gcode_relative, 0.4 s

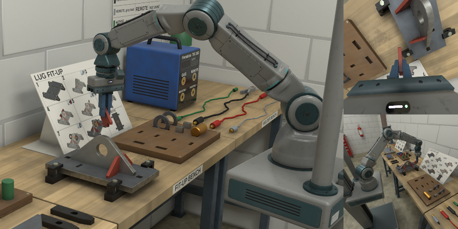R 649 186 990, 0 0 -100, 25 97 0, 9. Base. Camera -546 1505 1524, 55 -78 -29, -80 -59 6

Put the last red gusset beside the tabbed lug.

G91 G1 X-18.7 Y78.8 Z-0.3 A-0.2 B-0.1 C-33.4 S0.2
